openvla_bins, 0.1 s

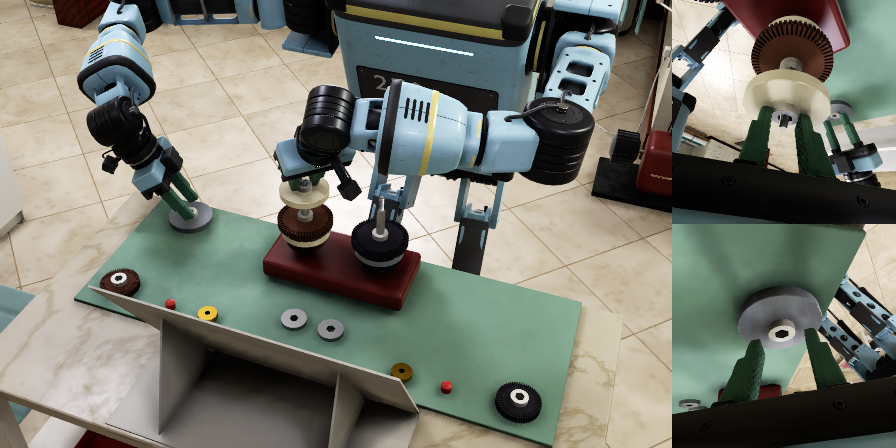R -273 -37 1454, 49 66 56, 2 -66 76, 40. L -51 -71 1267, -20 35 91, -92 25 -30, 24. Camera 1819, 0 -76 -65

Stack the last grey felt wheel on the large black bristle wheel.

128 129 129 128 128 128 94 128 134 133 128 128 128 0
